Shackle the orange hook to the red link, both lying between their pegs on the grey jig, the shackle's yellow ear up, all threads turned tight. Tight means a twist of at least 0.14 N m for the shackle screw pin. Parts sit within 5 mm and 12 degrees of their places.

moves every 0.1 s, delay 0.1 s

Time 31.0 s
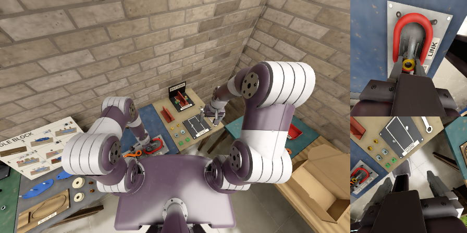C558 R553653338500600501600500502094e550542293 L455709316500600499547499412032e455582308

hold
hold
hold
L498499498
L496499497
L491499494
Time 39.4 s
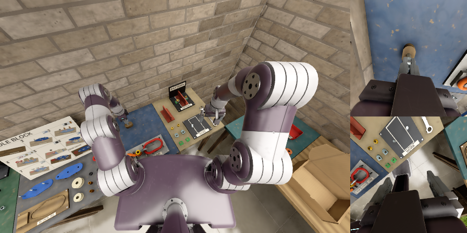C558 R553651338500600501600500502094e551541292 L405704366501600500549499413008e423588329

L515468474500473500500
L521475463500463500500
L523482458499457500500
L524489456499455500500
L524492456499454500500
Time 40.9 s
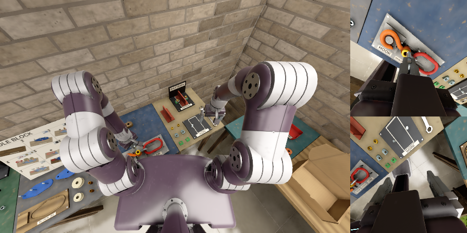C558 R553651338500600501600500502094e550541292 L435686311499600500556500583008e437559308

L502505496
Le517506452
L500499499500500500500
L500499499e517503450
hold
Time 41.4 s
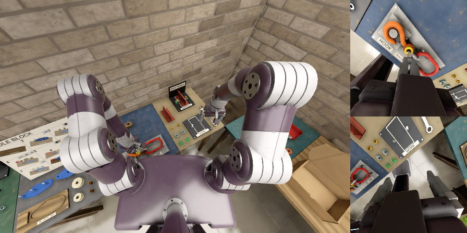C558 R553651338500600501600500502094e551541292 L438689306499600500542500591008e438561308

hold
L499502500
L499506501500500499500
L499509500
L499510499
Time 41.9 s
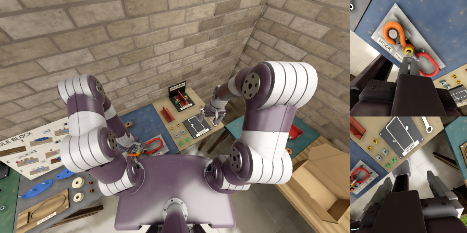C558 R553651338500600501600500502094e550541292 L437690307500600500542500591008e437563310

L500513499
L501516499
L501516499
L500515499
L500511500
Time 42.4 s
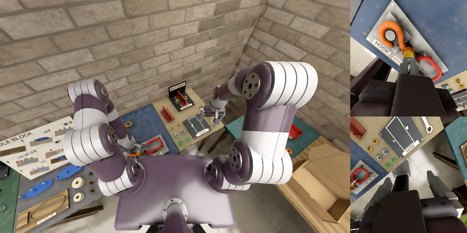C558 R553651338500600501600500502094e550541292 L437698307500600500542500591008e435571314

L500508499
L500504499
hold
hold
hold
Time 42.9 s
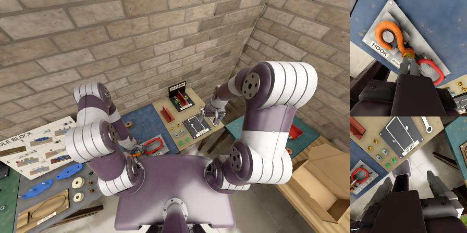C558 R553652338500600501600500502094e550541293 L437702307500600500542500591008e434575316

L500501499500523499500
L500501499500545499500
L500501499500555499500
L500501499500557499500
L500501499500557499500
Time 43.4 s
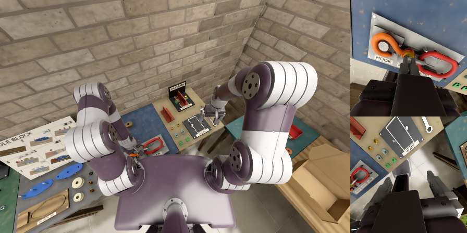C558 R553651338500600501600500502094e550541293 L437702307500600500575500567008e434575316

L500501499500556499500
L500501499500557499500
L500501499500557499500
L500501499500556499500
L501501499500557500500
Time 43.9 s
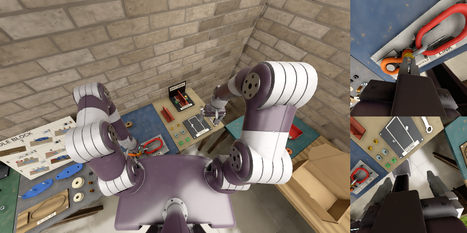C558 R553651338500600501600500502094e550541293 L437702307500600500592500461008e434575316

L501500498500557500500
L500500498500556499500
L500500499500556499500
L500500499500557500500
L501500499500557499500
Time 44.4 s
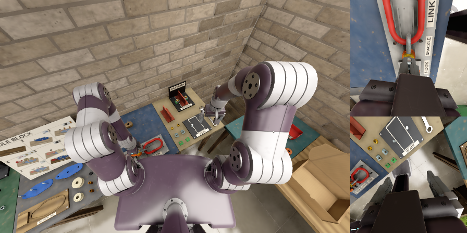C558 R553651338500600501600500502094e550541292 L437702307500600500514500401008e434575316

L500500499500556499500
L500500499500556499500
L500500499501552499528
L500500499501533500500
L500500499500513500500
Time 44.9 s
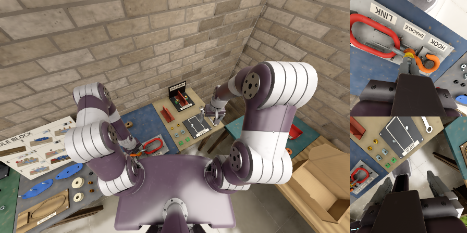C558 R553651338500600501600500502094e550541292 L437702307500600500430500429008e434575316

hold
hold
hold
L501499499500475500500
L501499499500450501500
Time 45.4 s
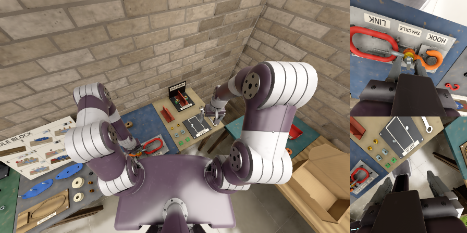C558 R553651338500600501600500502094e550541292 L437702307500600500417500445036e434576316

L500499499500440501500
L500500499500439501500
L500500499500439500500
L500499499500439500500
L500499499500438501500
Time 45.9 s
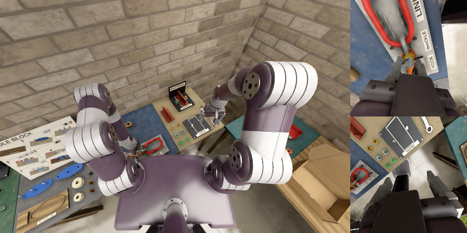C558 R553651338500600501600500502094e550541292 L437702307500600500504500400036e434576316

L500499499500438501500
L501499499500439500500
L500499499500439500500
L500499499499440500500
L500499499499438500500
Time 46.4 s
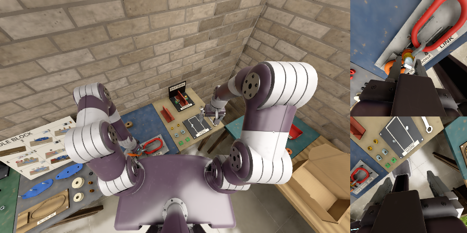C558 R553651338500600501600500502094e550541292 L437702307500600500592500460036e434575316

L500500499500439501500
L501500499500440501500
L501499499500439500500
L500499499500439500500
L500499499500438500500
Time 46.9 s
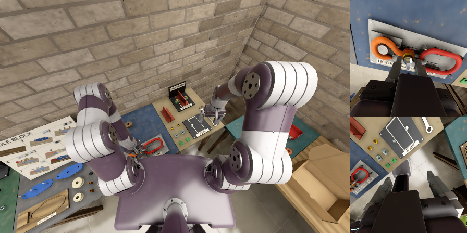C558 R553651338500600501600500502094e550541292 L437702307500600500576500565036e434575316

L500499499500438501500
L500499499500438501500
L500499499500439500500
L500499499500438500500
L501499499500439501500
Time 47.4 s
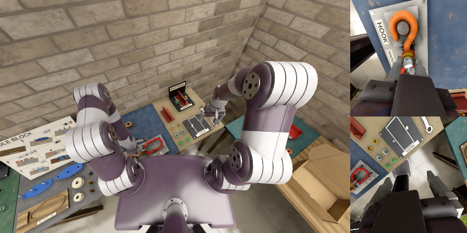C558 R553651338500600501600500502094e550541292 L437702307500600500473500596036e434575316

L501500499500439501500
L500500499500440501500
L500499499500439500500
L500499499500442500464
L500499499500463500500
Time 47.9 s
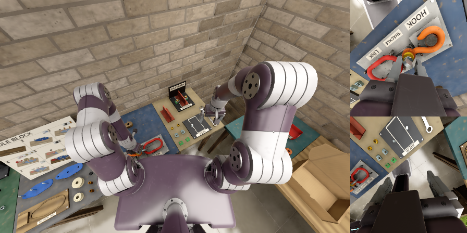C558 R553651338500600501600500502094e550541292 L437702307500600500402500519036e434575316

L500499499500487500500
hold
hold
hold
L501499499500525500500
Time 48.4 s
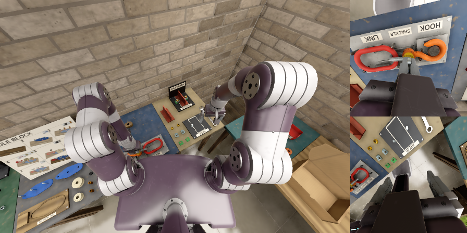C558 R553651338500600501600500502094e550541292 L437702307501600500401501486008e434575316

L501499499500550500500
L500499499501560500500
L500499499501561499500
L500499499500562499500
L500499499500561500500
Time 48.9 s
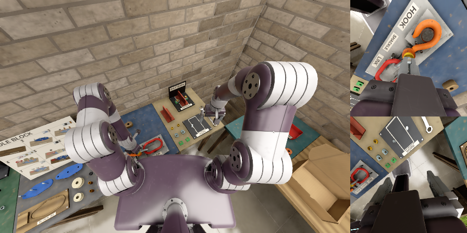C558 R553651338500600501600500502094e550541292 L437702307500600500421500561008e434575316

L500499499500561500500
L500499499500562499500
L500499499500562499500
L500499499500561499500
L500499499500561499500
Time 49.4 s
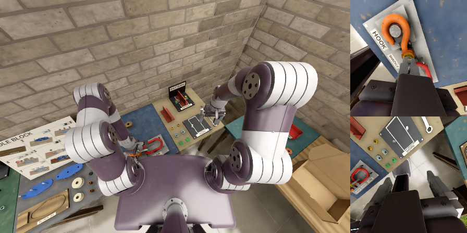C558 R553651338500600501600500502094e550541292 L437702307500600500510500599008e434575316

L501499498500562499500
L501499498501561500500
L500499498500561500500
L500499499500561499500
L500499499500561499500
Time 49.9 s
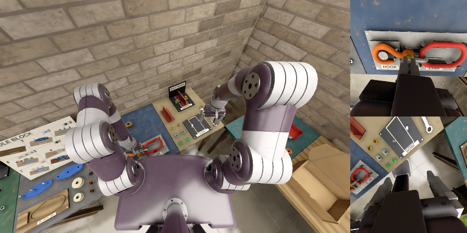C558 R553651338500600501600500502094e550541292 L437702307500600500597500523008e434575315

L500499499500562499500
L500499499500561500500
L500499499501561500500
L500499499501562500500
L500499499500562499500
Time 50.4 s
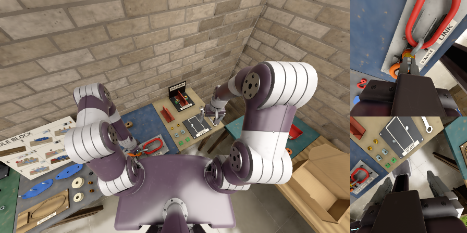C558 R553651338500600501600500502094e550541292 L437702307500600500572500431008e434576315

L500499499500562500500
L500499498501561500500
L500499498501561499500
L500499499500562499500
L500499499500557500528
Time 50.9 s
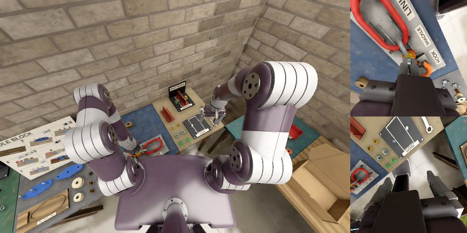C558 R553651338500600501600500502094e550541292 L437702307500600500457501410008e434576315

L500499499500536500500
L500499499500514500500
hold
hold
hold
L501499498500475500500
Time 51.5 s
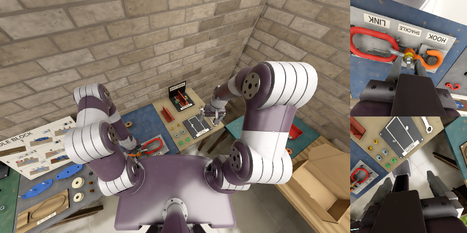C558 R553651338500600501600500502094e550541292 L437702307500600500416500445036e434575315

L501499498500450500500
L500499499500440501500
L500499499500439501500
L500500499500438500500
L500500499500439500500
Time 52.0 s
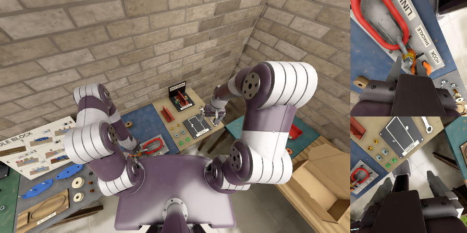C558 R553651338500600501600500502094e550541292 L437702307500600500481500402036e434575315

L500499499500439501500
L501499499499439501500
L501499499500438500500e500500503
L500499499500439500500
L500499499500438500500
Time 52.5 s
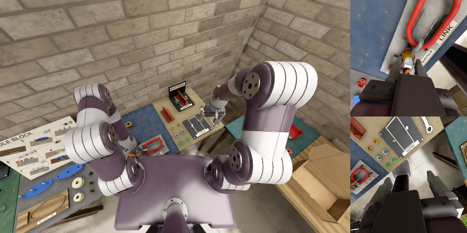C558 R553652338500600501600500502094e550541293 L437703307500600500580500440036e434576316

L500500500500438501500
L500499500500439501500
L500499499500439500500
L500499499500439500500
L500500499500439500500
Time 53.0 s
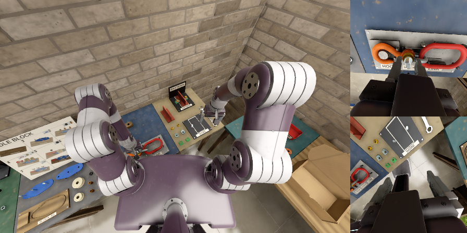C558 R553652338500600501600500502094e550542293 L437703307500600500588500547036e434576316

L500500499500439500500
L500499499500439501500
L501499499500440501500
L501499499500438500500
L500499499500438500500
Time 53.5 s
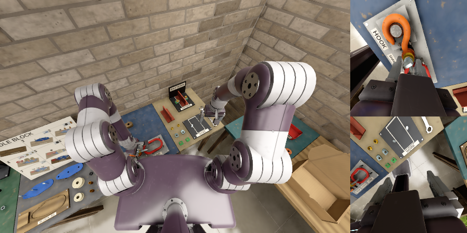C558 R553652338500600501600500502094e551542293 L437703307500600500497500600036e434576316

L500499499500439501500
L500500499500439501500
L500500499500439500500
L500499499500439500500
L501499499500442501464
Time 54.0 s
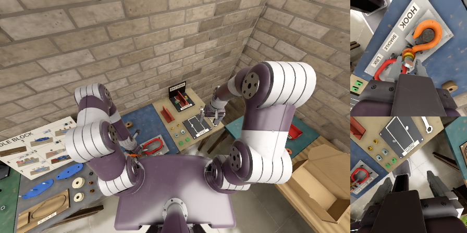C558 R553652338500600501600500502094e550542293 L437703307500600500409500540036e434576316

L501499499500464501500
L501499499500486500500
hold
hold
hold
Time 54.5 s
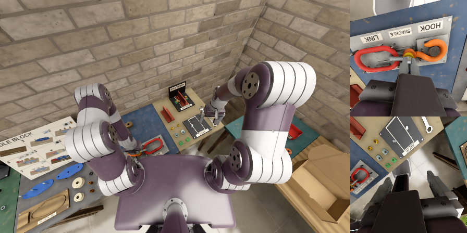C558 R553652338500600501600500502094e550542293 L437703307500600500401500486008e434576316

L500499499500525500500
L500499499500550500500
L500499499501560500500
L500499499501562499500
L500499499500561499500
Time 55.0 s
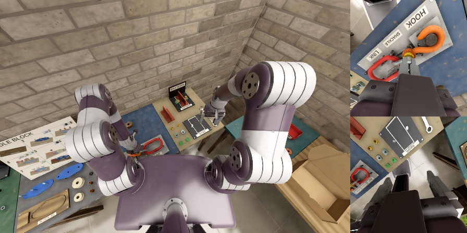C558 R553652338500600501600500502094e551542293 L437703307500600500409500542008e434576316

L500499499500561499500
L500499499500562499500
L500499499500561499500
L501499499500561499500
L501499499501561499500
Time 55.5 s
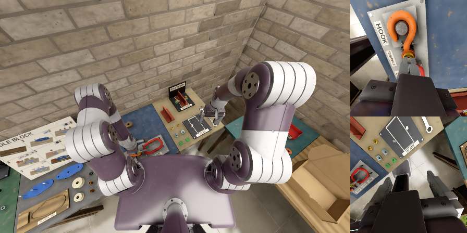C558 R553652338500600501600500502094e550542293 L437703307500600500499500600008e434576316

L500499498501561499500
L500499498500561499500
L500499499500561500500
L500499499500561500500
L500499499500561500500
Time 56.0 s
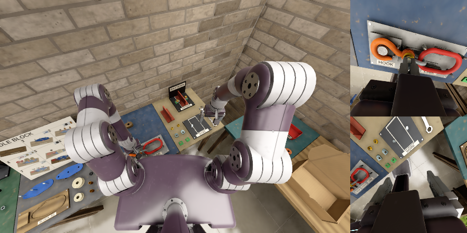C558 R553652338500600501600500502094e550542293 L437703307500600500590500544008e434576315

L500499499500562500500
L500499499500561500500
L500499498500561499500
L500499498500560499500
L500499498500561500500
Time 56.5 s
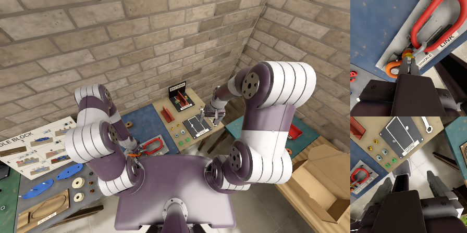C558 R553652338500600501600500502094e550542293 L437703307500600500585500447008e434577316

L500499499500561500500
L500499499501561500500
L500499499501562499500
L500499499500561500500
L500499499500562500500
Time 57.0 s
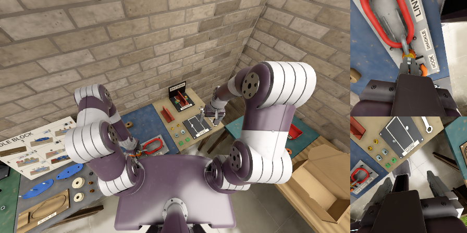C558 R553652338500600501600500502094e550542293 L437703307500600500479500402008e434577315

L501499499501557500528
L501499499501536499500
L500499499500514500500
hold
hold
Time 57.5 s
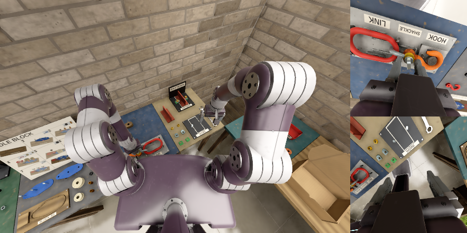C558 R553652338500600501600500502094e551542293 L437703307500600500416500446036e434577316

hold
L500499499500475500500
L500499499500450500500
L500500499500439500500
L500500499500438501500
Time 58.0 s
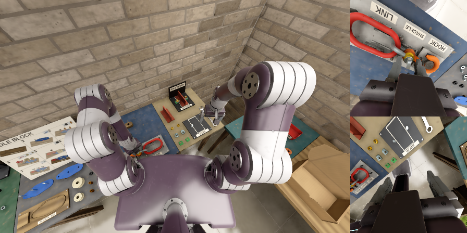C558 R553652338500600501600500502094e550542293 L437703307500600500440500420036e434576315

L501499499500438501500
L501499499500439500500
L500499499500439500500
L500499499499440500500
L500499499499439501500
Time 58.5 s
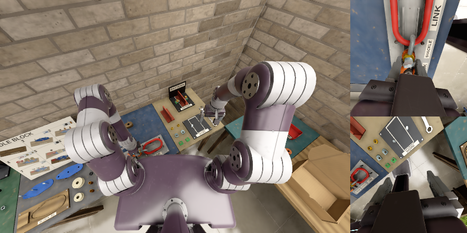C558 R553652338500600501600500502094e550542293 L437703307500600500546500411036e434577315

L500500499500439501500
L501500499500439501500
L501499499500439500500
L500499499500439500500
L500499499500439500500
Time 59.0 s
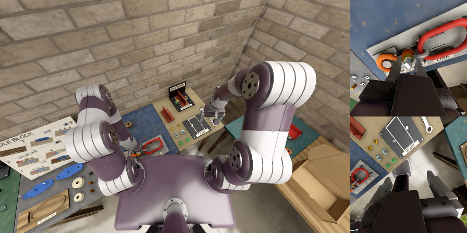C558 R553652338500600501600500502094e550542293 L437703307500600500600500503036e434577316

L500499499500439500500
L500499499500439501500
L500500499500439501500
L501500499500439500500
L500499499500438500500
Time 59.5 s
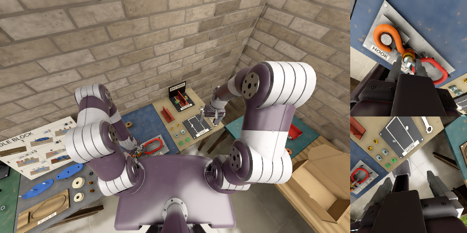C558 R553652338500600501600500502094e551542293 L437703307500600500541500591036e434577316

L500499499500439500500
L500499499500438501500
L500499499500439501500
L501499499500439500500
L501500499500439500500
